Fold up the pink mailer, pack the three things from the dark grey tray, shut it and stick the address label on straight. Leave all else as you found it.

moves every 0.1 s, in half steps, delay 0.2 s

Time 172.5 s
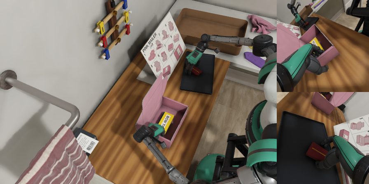C552 R581792526500600500425500434059t515509624i524584625m506582625r490540566l478539560e658717496 L516782396503600498441500419039t515480624i521427626m504426625r488427621l473424609e550740315

Rt500510500i500493500m500495500
Rt500504500i500495500m500495500
Rt500503500i500496500m500497500
Rt500504500
Rt500505500
Rt500504499m500498499
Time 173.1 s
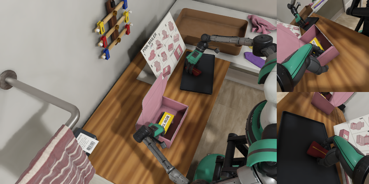C552 R581792526500600500425500434039t515518625i524572626m506572626r490540566l478539560e658717496 L516782396503600498441500419039t515480624i521427626m504426625r488427621l473424609e550740315

Rt500509498i500495499m500495498r500501498l501501498
Rt501513498i499493499m500493498r500500497
Rl501501497
Rt501511498r500500497
Rt500509498i500495499m499495499r500500497l501500498
Rt500506499r500500497l500500498
Rt500502500i500498500m500497500r500500497l500500498
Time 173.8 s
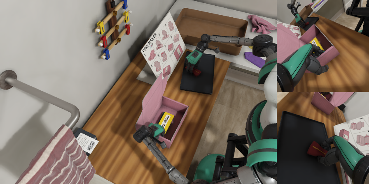C552 R581792526500600500425500434026t516526624i523568625m507568624r490540562l479540556e658717496 L516782396503600498441500419039t515480624i521427626m504426625r488427621l473424609e550740315

Rt500501500m500499500l500500498
Rt500501500r500501499l500501499
Rt500501500
Rt500501500r500501502l500500502
Rt500499500i500499500m500499500r500500503l501499503
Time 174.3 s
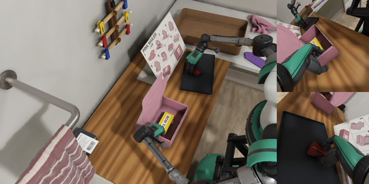C552 R581792526500600500425500434028t515525624i523567625m506567625r490540560l478541554e658717496 L516782396503600498441500419039t515480624i521427626m504426625r488427621l473424609e550740315

Rr500500504l501499503
R500494500t500501500l501499503
R500482500r500500502
R500464500
R500446500
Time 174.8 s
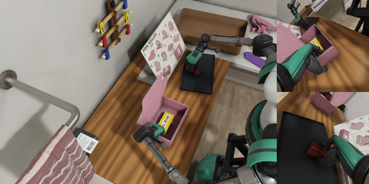C552 R581790526500600500425500434031t515522624i523568626m506568625r490540564l479539558e659716496 L516782396503600498441500419039t515480624i521427626m504426625r488427621l473424609e550740315

R500434500
R500428500
R501440498
R502466501
hold
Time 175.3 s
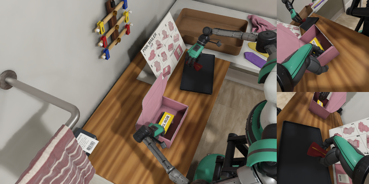C552 R581776526500600500425500434031t515522625i523568626m506568625r490540564l479539558e662711497 L516782396503600498441500419039t515480624i521427626m504426625r488427621l473424609e550740315

hold
hold
hold
R499490497
R499482497t500498500i500504500m500504500r500500501
R500484500t500489501i501514501m500514501l500500501
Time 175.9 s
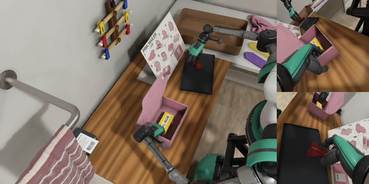C552 R581774526500600500425500434031t515522625i523568626m506568625r490540564l479539558e663710497 L516782396503600498441500419039t515480624i521427626m504426625r488427621l473424609e550740315

Rt500483500i500521500m500521500r500500501
Rt500484500i500518500m500518500r500500501l500500501
Ri500510499m500510499
hold
hold
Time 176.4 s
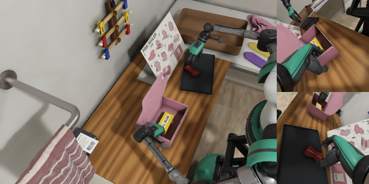C552 R581772526500600500425500434068t515506625i524588626m506588626r490540566l479539559e663709497 L516782396503600498441500419039t515480624i521427626m504426625r488427621l473424609e550740315

hold
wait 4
R487530491500506500500
R476560482500510500500
R480580484e482524498
R490574493
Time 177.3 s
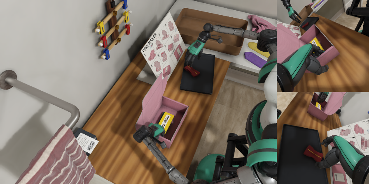C552 R580776525500600500423500436072t515503625i524590625m506590625r490540566l479539559e662711497 L516782396503600498441500419039t515480624i521427626m504426625r488427621l473424609e550740315

R497560501
R501546498
R500524500
R500508500
hold
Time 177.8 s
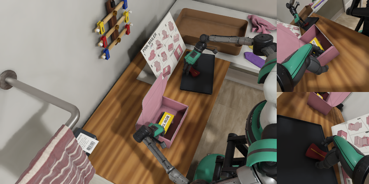C552 R578791524500600500422500437072t515503625i524590625m506590625r490540566l479539559e658716496 L516782396503600498441500419039t515480624i521427626m504426625r488427621l473424609e550740315

hold
Rt500504500i500495500m500494500
Rt500509500i500489500m500489500
Rt500510500i500488500m500488500
Rt500510500i500488500m500488500
Rt500509500i500488500m500488500
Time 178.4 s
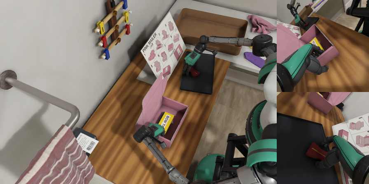C552 R578792524500600500422500437060t515508625i524583626m506583625r490540566l479539559e658717496 L516782396503600498441500419039t515480624i521427626m504426625r488427621l473424609e550740315

Rt500509500i500488500m500488500
Rt500510500i500494500m500495500
Rt500511500i500495500m500496500
Rt501503499m500497499
Rt501507498i499493499m500493499r500500498l500500499
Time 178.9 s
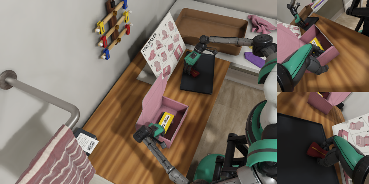C552 R578792524500600500422500437034t515519625i524568626m506568626r490540566l479539559e658716496 L516782396503600498441500419039t515480624i521427626m504426625r488427621l473424609e550740315

Rt501512497i499490498m500490498r500500497l500500497
R500500500500502500500l501500497
Rt501511498r500500497
Rt501510498i499494498m499495498r500500497l501501498
Rt501508499i499495499l500500498
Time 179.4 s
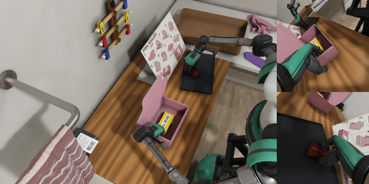C552 R577792524500600500422500438021t515525624i524561625m507561625r490540563l479539557e658716496 L516782396503600498441500419039t515480624i521427626m504426625r488427621l473424609e550740315

Rt500506499i499496499m500496499r500500497l500500498
Rt500504500m500497500r500500497l500500498
Ri500497500m500498500r499501498
Rt500503500l500501499
Rr499501501l500500501
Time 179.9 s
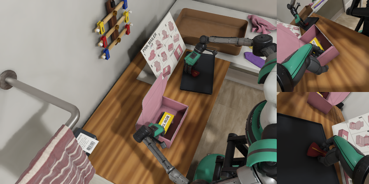C552 R577792524500600500422500438021t515525624i523561625m506561625r491540559l479540554e658716496 L516782396503600498441500419039t515480624i521427626m504426625r488427621l473424609e550740315

Rm500497499r500500503l500500502
Rt500503499r500500504l500499503
R503494499r500500504l501499503
R503480499
R500462500m500498500r500500502l501500502
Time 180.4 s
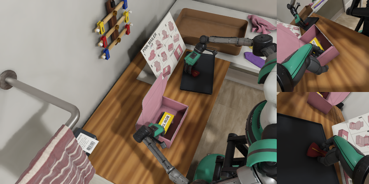C552 R577792524500600500422500438023t515523625i524561626m506561626r490541561l478540555e658716496 L516782396503600498441500419039t515480624i521427626m504426625r488427621l473424609e550740315

R500446500
R498434499l500500501
R500428500
R500442500
R500470500
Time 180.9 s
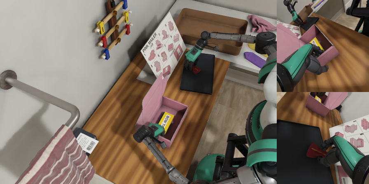C552 R577780524500600500422500438024t514522625i524561626m506561626r490541564l479539558e662711497 L516782396503600498441500419039t515480624i521427626m504426625r488427621l473424609e550740315

R500492500
hold
hold
R501490498t501503500i500501500m500500499r500500501
R501482498t501495500i500512501m500512500l500500501
R500482500t501486500i500522500m500522500r500500501
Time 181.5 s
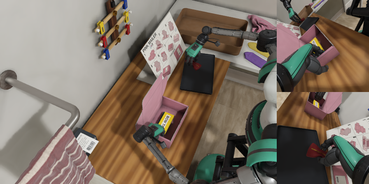C552 R578774524500600500422500438024t514522625i524561626m506561626r490541564l479539558e663709497 L516782396503600498441500419039t515480624i521427626m504426625r488427621l473424609e550740315

Rt500484499i499522499m500522499r500500501
Rt500487500i499518499m500518499
Ri500510499
hold
hold
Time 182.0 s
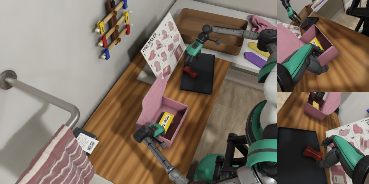C552 R578772524500600500422500438067t515505624i523587626m506587626r490541566l478539559e663709497 L516782396503600498441500419039t515480624i521427626m504426625r488427621l473424609e550740315

hold
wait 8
R489530488500498500500t500499500i500499500
R478562478500496500500t500504500i500497500m500497500r500500499
R482580481t500501500i500498500m500498500r500499500
R492576494
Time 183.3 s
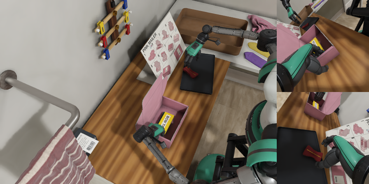C552 R577773523500600500422500438071t515504625i524590625m506589625r490541566l478539559e662710497 L516782396503600498441500419039t515480624i521427626m504426625r488427621l473424609e550740315

R500562500t500505500i500497500m500497500r500500499l501500499
R500546500t500501500i499500500m500501500r500500501l501500500
R500524500i500501500m500501500
Rr500500501l500500501
hold
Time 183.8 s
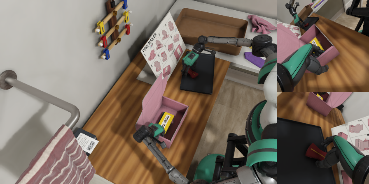C552 R574791521500600500423500436064t515508625i523586625m507586625r490540566l479539559e657718496 L516782396503600498441500419039t515480624i521427626m504426625r488427621l473424609e550740315

Rt500499500
Rt500501500i500497500m500497500
Rt500507500i500491500m500492500
Rt500510500i500488500m500488500
Rt500510500i500488500m500488500
Rt500510500i500488500m500488500
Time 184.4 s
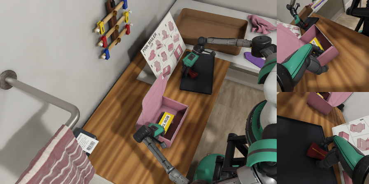C552 R574792521500600500423500436054t515511625i524580625m507580625r490540566l479539560e657718496 L516782396503600498441500419039t515480624i521427626m504426625r488427621l473424609e550740315

Rt500510500i500488500m500488500
Rt500510500i500489500m500489500
Rt500512500i500495500m500494500
Rt500504499m500498499
Rt500509498i499495499m500495498r500500499l500500499
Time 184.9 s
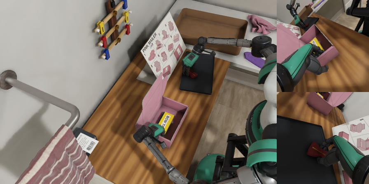C552 R574792521500600500423500437029t515521625i524565626m507566626r490540566l479539560e657718496 L516782396503600498441500419039t515480624i521427626m504426625r488427621l473424609e550740315

Rt501513496i499491498m499491497r500500497l501500497
Rt501515497i499491498
Rr500500497
Rr500500497l501500497
Ri499494498m500495498
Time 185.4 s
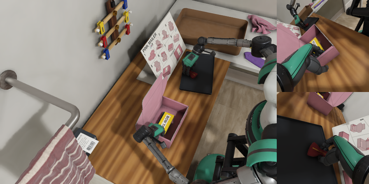C552 R574792521500600500423500436018t515528624i524561625m506561625r490540563l479539557e657718496 L516782396503600498441500419039t515480624i521427626m504426625r488427621l473424609e550740315

Rm500494498r500500497
Rt501511497r500500497l500500498
Rl500500498
Rr500501497
Rl500501498
hold
Rr499501499
R501498498l500501499
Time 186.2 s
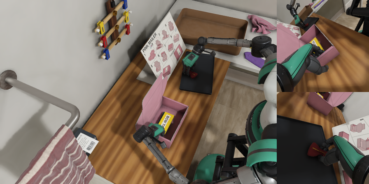C552 R574792521500600500423500436016t515529624i524561625m506560625r490540557l479540552e657718496 L516782396503600498441500419039t515480624i521427626m504426625r488427621l473424609e550740315

R501486498i499494499r500501499
R500472500r500502499
R500452500m500494498l500501500
R500440500i499493498e510470507
R500430500
R500432500t500509498
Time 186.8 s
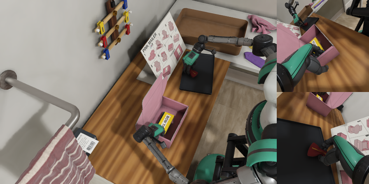C552 R574787521500600500423500437016t515529624i523561626m506560625r490542556l478541551e659716496 L516782396503600498441500419039t515480624i521427626m504426625r488427621l473424609e550740315

R501456498i499494498
Rt500508498m499495498
Ri500495499
Rt501507499m500496499
Rr500500501
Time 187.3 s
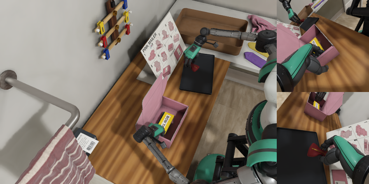C552 R574774521500600500423500437017t515528624i523560625m506560625r490543556l478542551e661710497 L516782396503600498441500419039t515480624i521427626m504426625r488427621l473424609e550739315

Rl501500501
R500498500t501508498
R500490500t501502500i499502500m500502500r500499502l500499501
R500482500t500490500i500516500m500516500l501498505
R502484501t500481500i499521500m499525500r500499505l500499504
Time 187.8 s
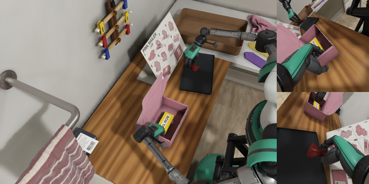C552 R574774521500600500423500437019t515527625i524560626m507560626r490543557l479542552e661710497 L516782396503600498441500419039t515480624i521427626m504426625r488427621l473424609e550739315

R501492498t500481499i500523499m499523499r500499504l500498506
Rl500499504
Rt500495499m500505499r500500502
Rt500499500i500502500r500500502
hold
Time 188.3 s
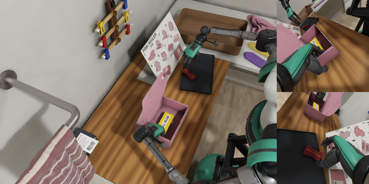C552 R574772521500600500423500437067t515506624i524587626m506588626r490541562l478539558e662710497 L516782396503600498441500419039t515480624i521427626m504426625r488427621l473424609e550739315

Rr500500502
hold
Rr500500502
Rr500499501
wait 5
R497524493500498500500t500505500i500496500m500495500
R492548487i500491500
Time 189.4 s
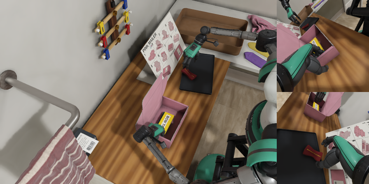C552 R574772521500600500423500437067t515506624i524588626m506588625r490540566l479539559e662710497 L516782396503600498441500419039t515480624i521427626m504426625r488427621l473424609e550739315

R490564483i500496500m500495500
R492560487t500504500i500496500m500495500
R495556489t500504500i500497500m500496500
R496546495t500504500
R499538497t500503500
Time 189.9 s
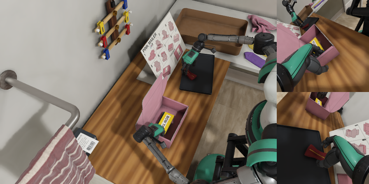C552 R572786517500600500423500436053t515512624i524581626m506580625r490540566l479539559e658715496 L516782396503600498441500419039t515480624i521427626m504426625r488427621l473424609e550739315

R500528500t500501500
Rt500503500i500498500m500498500
Rt500501500i500500499m500499500
R501500498
Ri500501500m500501500
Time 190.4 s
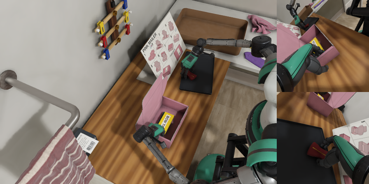C552 R572792517500600500423500436048t515515624i524578626m506578625r490540566l479539559e657718495 L516782396503600498441500419039t515480624i521427626m504426625r488427621l473424609e550739315

Rt500502500i500497500m500497500
R500502500t500508500i500491500m500492500
Rt500512500i500488500m500488500
Rt500502500i500499500m500499500
Rt501506499i499499500m500498499r500500499
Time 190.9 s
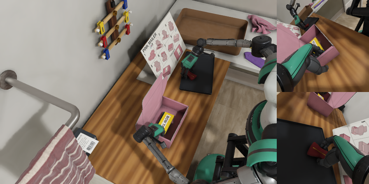C552 R572792517500600500423500436037t515519625i524571625m506571625r490540566l479539559e657718496 L516782396503600498441500419039t515480624i521427626m504426625r488427621l473424609e550739315

Rt501511498i499496499m500496498r500500497l501500498
Rt501514497i499493499m500493498
R500502500m500494499r500500497l501501497
Ri500496499r500500497
Rm500496500r500500497l501500498
